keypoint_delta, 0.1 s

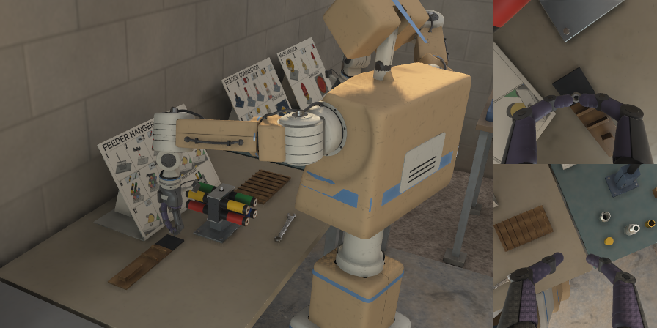R 309 651 1782, -21 94 27, 80 0 60, 34, tips 0 -26 146, 0 25 146. L -180 854 1355, 0 100 0, 53 0 -84, 8, tips 0 14 129, 0 -10 130. Base. Camera 894, 2 43 90, 100 -4 0

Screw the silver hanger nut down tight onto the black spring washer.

R500500500503500502496500497t500500500i500499500 L516454511497500507505501494t500498499i500503498 B500500500
